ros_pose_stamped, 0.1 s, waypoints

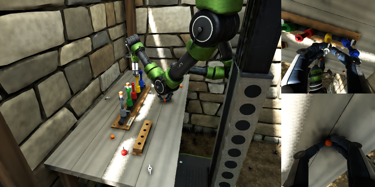R 299 -170 818, -1 0 -100, -82 -57 1, 15, tips 0 -17 145, 12 15 146, -12 15 146. L 500 -183 992, -1 4 -100, 17 -98 -4, 12, tips 0 14 146, 12 -12 147, -12 -18 147. Base. Camera 133 889 1476, 27 -83 -50, -96 -28 -5
right_pose: {position: {x: 0.2994, y: -0.1702, z: 0.8176}, orientation: {x: 0.887, y: -0.463, z: -0.003, w: 0.002}}
right_gripper: {position: 0.0154}
right_thumb: {thumb_x: 0.0000, thumb_y: -0.0172, thumb_z: 0.1450}
right_index: {index_x: 0.0115, index_y: 0.0154, index_z: 0.1464}
right_middle: {middle_x: -0.0115, middle_y: 0.0152, middle_z: 0.1464}
left_pose: {position: {x: 0.5005, y: -0.1827, z: 0.9920}, orientation: {x: -0.996, y: -0.084, z: 0.001, w: 0.022}}
left_gripper: {position: 0.0119}
left_thumb: {thumb_x: 0.0000, thumb_y: 0.0139, thumb_z: 0.1456}
left_index: {index_x: 0.0115, index_y: -0.0119, index_z: 0.1467}
left_middle: {middle_x: -0.0115, middle_y: -0.0184, middle_z: 0.1465}
base: {forward: 0.0000, left: 0.0000, turn_left: 0.000}

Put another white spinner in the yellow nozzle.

right_pose: {position: {x: 0.2999, y: -0.1702, z: 0.8181}, orientation: {x: 0.887, y: -0.463, z: -0.002, w: 0.002}}
right_gripper: {position: 0.0073}
right_thumb: {thumb_x: 0.0000, thumb_y: -0.0132, thumb_z: 0.1450}
right_index: {index_x: 0.0115, index_y: 0.0103, index_z: 0.1465}
right_middle: {middle_x: -0.0115, middle_y: 0.0102, middle_z: 0.1464}
left_pose: {position: {x: 0.5002, y: -0.1831, z: 0.9929}, orientation: {x: -0.996, y: -0.084, z: 0.001, w: 0.022}}
left_gripper: {position: 0.0405}
left_thumb: {thumb_x: 0.0000, thumb_y: 0.0291, thumb_z: 0.1456}
left_index: {index_x: 0.0115, index_y: -0.0281, index_z: 0.1467}
left_middle: {middle_x: -0.0115, middle_y: -0.0316, middle_z: 0.1465}
base: {forward: -0.0003, left: 0.0005, turn_left: 0.000}
